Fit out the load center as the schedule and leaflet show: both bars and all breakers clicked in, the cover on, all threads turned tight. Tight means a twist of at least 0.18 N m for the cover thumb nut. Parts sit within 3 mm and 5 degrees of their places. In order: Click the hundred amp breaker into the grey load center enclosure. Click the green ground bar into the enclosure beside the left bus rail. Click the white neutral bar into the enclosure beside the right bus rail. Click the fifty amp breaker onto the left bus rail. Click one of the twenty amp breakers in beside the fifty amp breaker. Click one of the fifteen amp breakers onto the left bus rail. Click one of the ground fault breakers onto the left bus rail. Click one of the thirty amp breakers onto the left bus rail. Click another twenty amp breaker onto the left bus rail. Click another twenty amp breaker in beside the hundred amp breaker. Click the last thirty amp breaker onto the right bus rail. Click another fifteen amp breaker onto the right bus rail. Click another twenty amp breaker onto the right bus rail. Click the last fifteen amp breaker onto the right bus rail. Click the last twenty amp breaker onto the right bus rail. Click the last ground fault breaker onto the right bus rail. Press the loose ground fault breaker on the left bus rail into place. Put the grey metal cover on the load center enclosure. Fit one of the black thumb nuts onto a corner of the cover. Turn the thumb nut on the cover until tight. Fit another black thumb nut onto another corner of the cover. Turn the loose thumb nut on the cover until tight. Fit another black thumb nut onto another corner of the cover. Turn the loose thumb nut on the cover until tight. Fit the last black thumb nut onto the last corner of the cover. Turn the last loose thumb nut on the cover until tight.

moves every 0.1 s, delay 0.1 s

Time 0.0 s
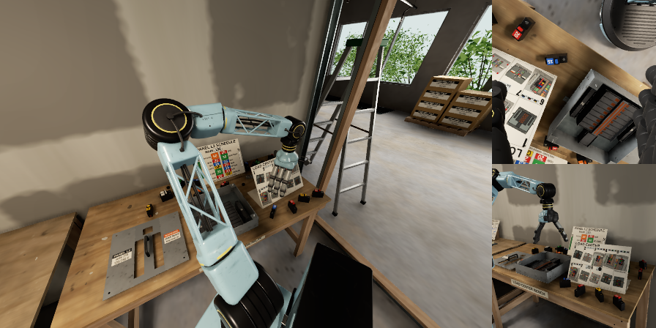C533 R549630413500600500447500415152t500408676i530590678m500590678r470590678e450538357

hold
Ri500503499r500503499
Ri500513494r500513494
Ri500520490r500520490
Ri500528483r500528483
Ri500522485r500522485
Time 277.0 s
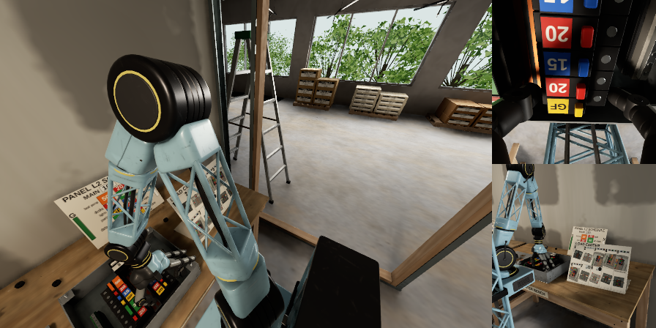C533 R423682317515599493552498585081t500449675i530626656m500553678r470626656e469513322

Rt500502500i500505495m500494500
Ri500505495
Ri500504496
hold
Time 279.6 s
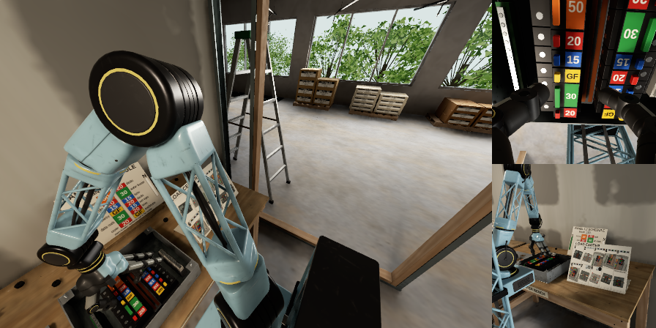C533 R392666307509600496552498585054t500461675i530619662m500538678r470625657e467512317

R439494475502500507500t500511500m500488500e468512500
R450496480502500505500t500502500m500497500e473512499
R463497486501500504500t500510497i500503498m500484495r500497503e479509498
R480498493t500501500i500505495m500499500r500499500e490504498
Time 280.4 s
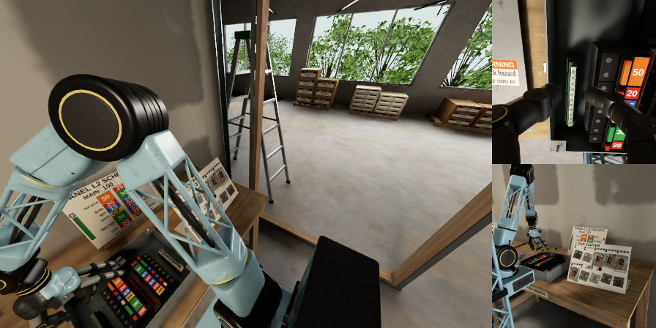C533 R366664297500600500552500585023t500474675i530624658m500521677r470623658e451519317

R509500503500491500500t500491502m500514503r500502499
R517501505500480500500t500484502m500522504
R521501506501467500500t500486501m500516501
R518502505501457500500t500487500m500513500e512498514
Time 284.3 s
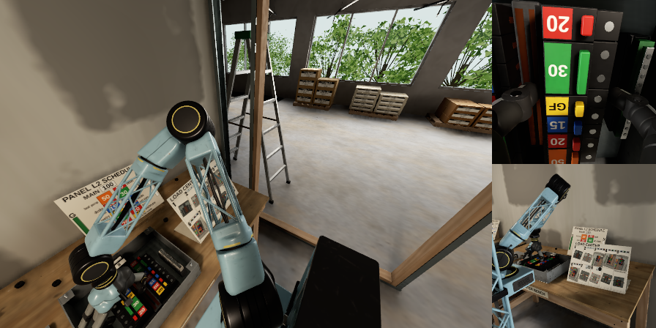C533 R393683304496600494447493415079t500448676i530624657m500550678r470625657e462542370

Rt500505500m500495500
Rm500495500
R500500500t500501500m500500501
Rt500509499i500497503m500485498r500498502
Rt500520496i500495504m500469493r500495505
Rt500529494i500493506m500457487r500491507
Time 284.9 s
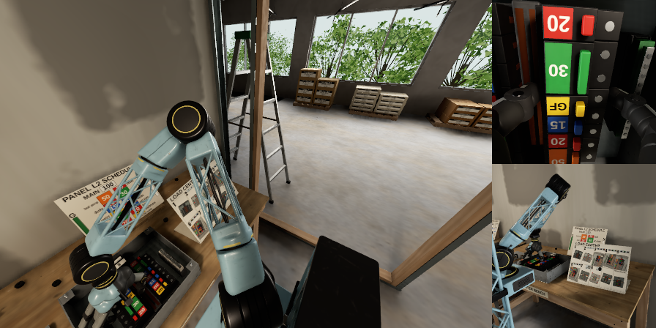C533 R393683304496600494447493415073t500451676i530624657m500547678r470624657e462542370

Ri500492506m500459488r500491507
Rt500530493i500492506m500457487r500492506
Ri500492506r500492505
Ri500492505r500492505
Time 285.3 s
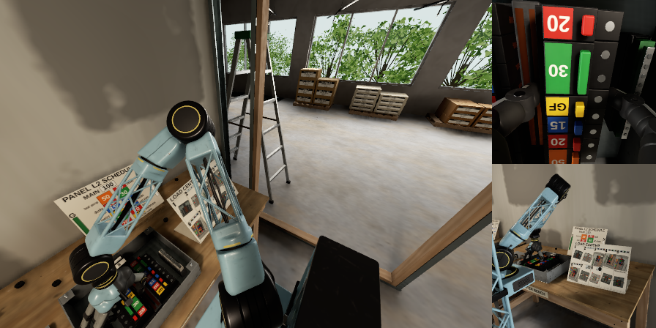C533 R393683304496600494447493415069t500453676i530615664m500545678r470615665e462542370

Ri500492505r500492505
Ri500492505r500492505
R500502500i500492505r500492505
R500506500i500492504r500492504
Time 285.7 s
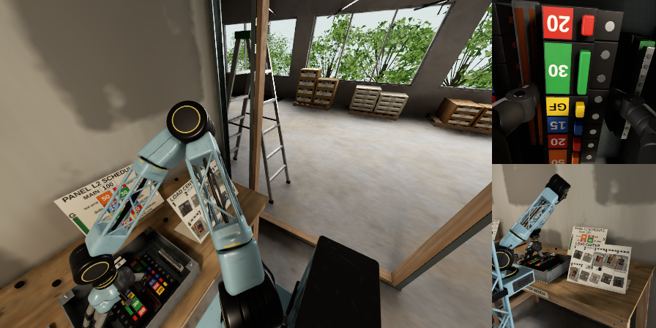C533 R393683304496600494447493415069t500453676i530606670m500545678r470605671e462542370

R500509500i500492504e495505503
R500512500e493507503
R500513500i500496502r500497501e492507503
Re493506502
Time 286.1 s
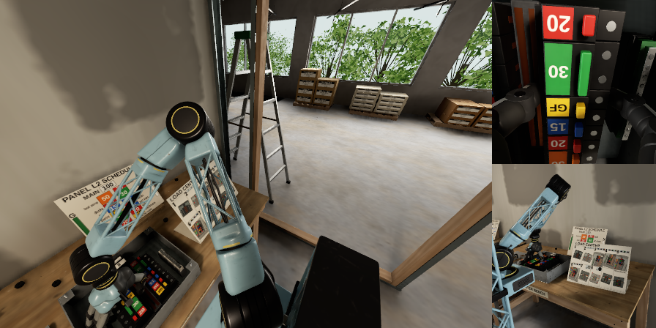C533 R393684304496600495447493415069t500454675i530597675m500546677r470597675e461543370

hold
hold
hold
R500504500
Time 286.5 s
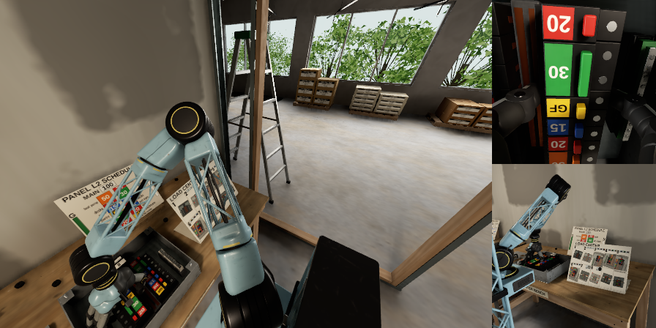C533 R393684304496600495447494415069t500454675i530595676m500546677r470595676e461543370

R500497500
R500497500
R500497500
hold
hold
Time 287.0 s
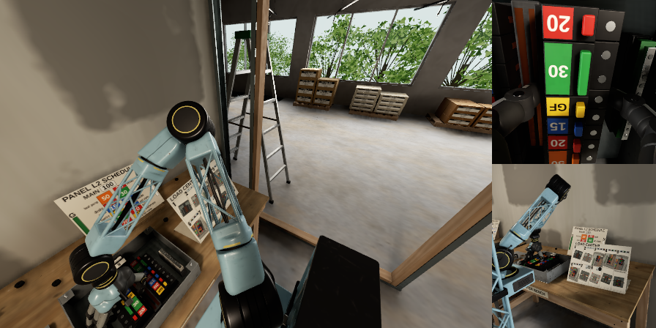C533 R393684304496600494447493415069t500453676i530595676m500545677r470595676e462543370

Rt500497500i500514492m500507500r500514493
Rt500495500i500515492m500511500r500515492
Rt500494499i500515491m500513499r500515491
Rt500495499i500515490m500509499r500514490
Rt500498499i500513490m500499500r500514490
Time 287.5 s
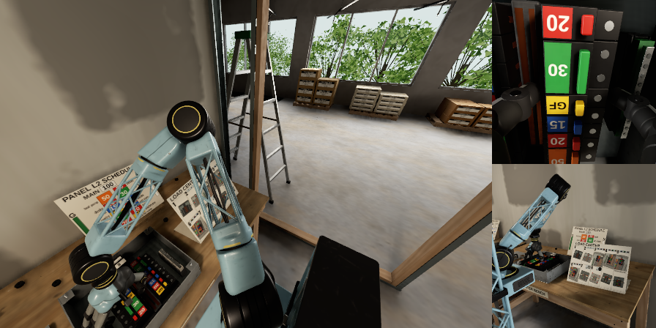C533 R393683304496600494447493415081t500450676i530609669m500554677r470608669e462542370

Rt500502499m500494501
Rt500504500i500507495m500493501r500507494
Rt500505500i500503498m500495500
Rt500502501i500502498m500498500r500502498
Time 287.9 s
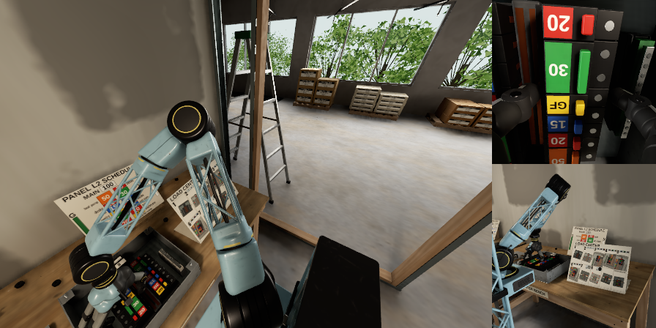C533 R393683304496600494447493415079t500449675i530622659m500552678r470622659e462542370

Rt500500501
Rt500499502i500505495
Rt500498502i500506495
hold
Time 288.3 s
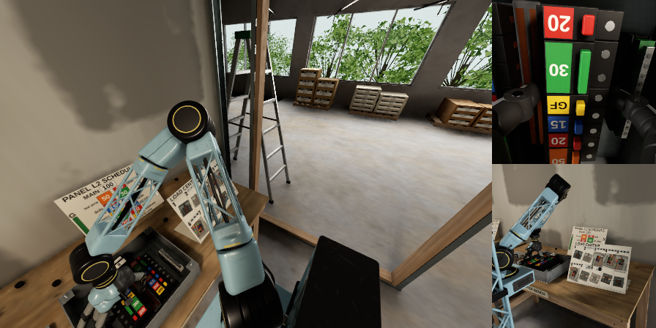C533 R393683304496600494447493415076t500450676i530620661m500550677r470624657e462542370

Rt500499500i500505495
R500498500t500501499i500501499
R500495500t500501499i500499501
R500490500t500500499
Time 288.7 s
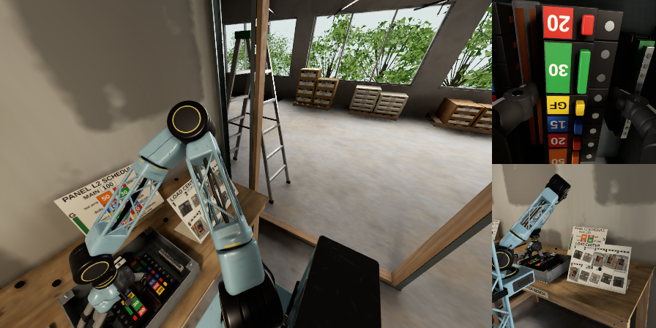C533 R393683304496600494447493415077t500449677i530625656m500550677r470624657e463542370

R500485500m500501501e511495500
R501479500e514494500
R502476501i500500499e518492500
R502476502e518492499
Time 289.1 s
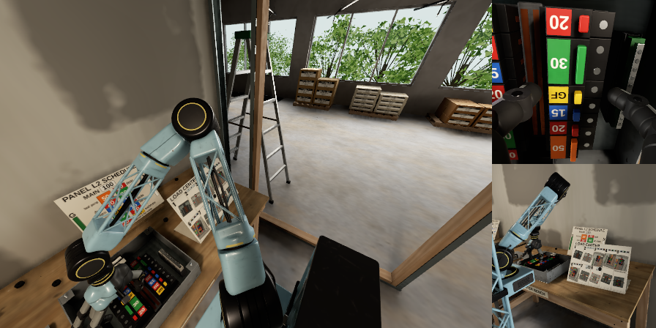C533 R393677304496600494447493415078t500449676i530624658m500551678r470624657e467540370

R502477502i500500499e517493500
R501483502e513496500
R500492501i500500501e506498500
Re501500500
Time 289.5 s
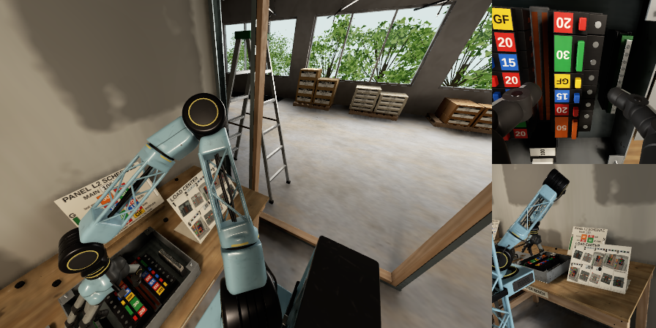C533 R394668305496600494448493415078t500449676i530624657m500551678r470624657e474537369

Ri500500501
hold
Rt500498501i500498502m500502501r500498502
Rt500492503i500491507m500510502r500491508
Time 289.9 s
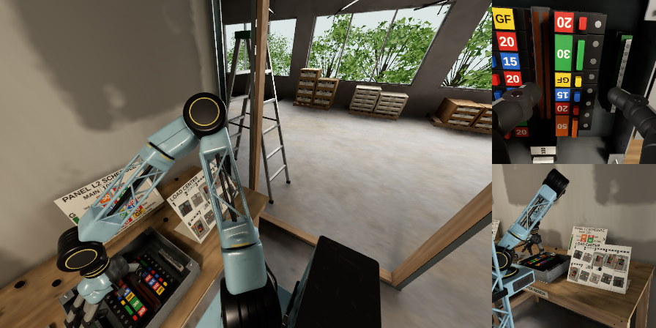C533 R394667305496600494447493415078t500449676i530624658m500551678r470624657e474537369

Rt500476504i500480514m500525502r500480514
Rt500463500i500478514m500529500r500479514
Ri500476513m500528498r500479513
Rt500479496r500483508
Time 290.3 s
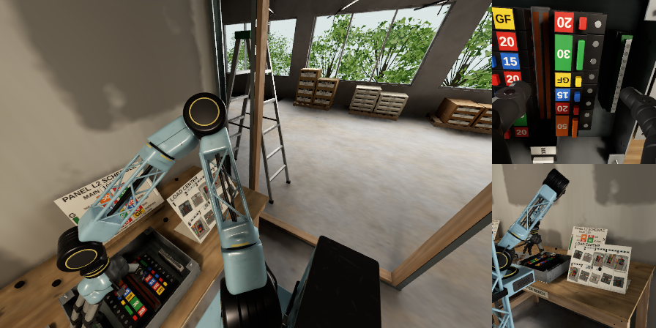C533 R394667305496600494447493415121t500429680i530607670m500573681r470608669e474537369

Rt500492498m500509498
Rt500495498
Rt500496499r500498501
R497496496t500501499i500496500m500497499r500496500
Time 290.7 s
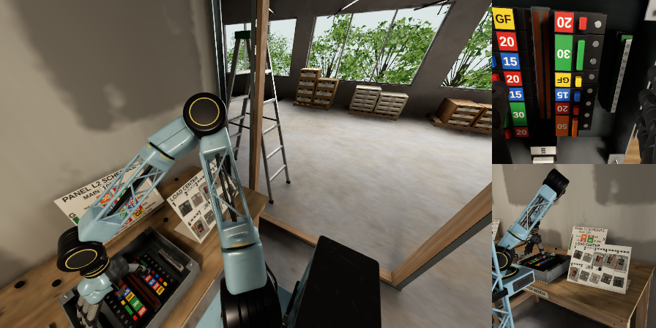C533 R394667305496600494447493415152t500410677i530591678m500590678r470591678e474537369

R492490489t500506500i500492500m500493500r500492501
R483490479t500510500i500490500m500491500r500490500e479504497
R475496470501500500500t500511500i500490500m500490500r500490500e463509495
R470503465t500509500i500490500m500490500r500490500e453510488
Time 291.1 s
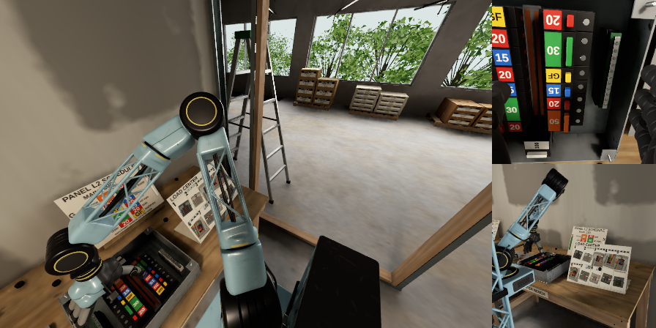C533 R390664301496600494447493415146t500414676i530583678m500583678r470583678e470537368

R469505461501500500500t500508500i500490500m500490500r500490500e451507480
R469505460501500500500t500506500i500489500m500490500r500489500e452507477
R468505461t500506500i500489500m500489500r500489500e453509475
R467505460501500500500t500507499i500489500m500489500r500489500e454511474
